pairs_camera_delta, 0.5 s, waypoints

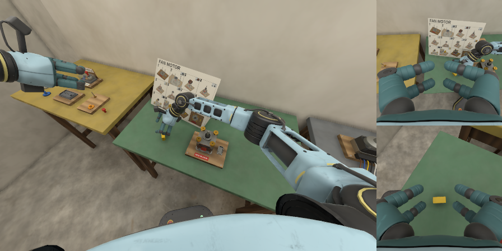R -150 13 655, -63 54 56, -13 -78 61, 51, tips 18 -34 117, 19 33 117, -19 33 116, -19 -33 117. L -307 -148 370, 35 -24 91, 90 34 -26, 14, tips 19 15 109, 19 -15 109, -19 -15 109, -19 15 109. Base. Camera 1445, 0 -61 -79

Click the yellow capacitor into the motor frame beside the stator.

R: position x=-2 y=+3 z=+4 rotation rx=+0.5 ry=-1.0 rz=+0.0 grip=+1 thumb thumb_x=+0 thumb_y=+0 thumb_z=+0 index index_x=+0 index_y=+0 index_z=+0 middle middle_x=+0 middle_y=+0 middle_z=+0 ring ring_x=+0 ring_y=+0 ring_z=-1 | L: position x=+0 y=+0 z=+0 rotation rx=+0.0 ry=+0.0 rz=+0.1 grip=+1 thumb thumb_x=+0 thumb_y=+0 thumb_z=+0 index index_x=+0 index_y=+0 index_z=+0 middle middle_x=+0 middle_y=+0 middle_z=+0 ring ring_x=+0 ring_y=+0 ring_z=+0 | base forward=+0 left=+0 turn_left=+0.0
